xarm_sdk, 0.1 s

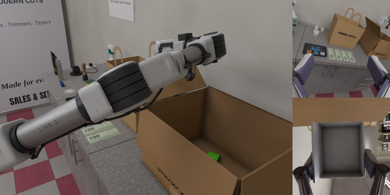R 546 -593 440, 64 72 -25, -74 67 3, 79. L 545 280 366, 48 -87 -11, -80 -48 36, 96. Camera -280 -725 648, 88 22 -43, 24 -97 0
right.set_servo_cartesian([546.3, -592.9, 439.5, 173.3, 75.5, -138.5])
right.set_gripper_position(697)
left.set_servo_cartesian([545.1, 279.7, 366.1, 107.5, -67.8, 12.4])
left.set_gripper_position(850)

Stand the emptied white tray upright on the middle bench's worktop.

right.set_servo_cartesian([546.8, -579.2, 451.8, 178.6, 71.9, -131.1])
right.set_gripper_position(575)
left.set_servo_cartesian([545.1, 279.5, 366.2, 107.4, -67.8, 12.6])
